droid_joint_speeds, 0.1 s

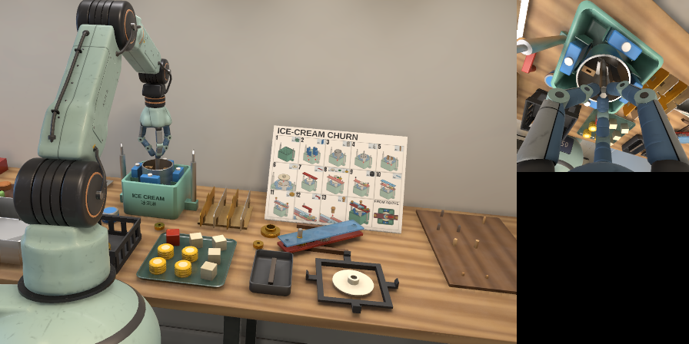R joints 6 32 81 1 58 92, 555 -62 184, 0 0 -100, -16 -99 0, 11, tips 0 -14 146, 13 7 146, -11 6 147. Torso joints 261. Base. Camera -745 -294 679, 92 -6 -39, -4 -100 5

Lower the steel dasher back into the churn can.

[0.00, 0.00, 0.00, 0.00, 0.00, 0.00, 0.78, 0.000, -0.030, 0.004, 0.025, 0.014, -0.001, -0.041, 0.024, -0.004, 0.000, 0.000, 0.000, 0.00]
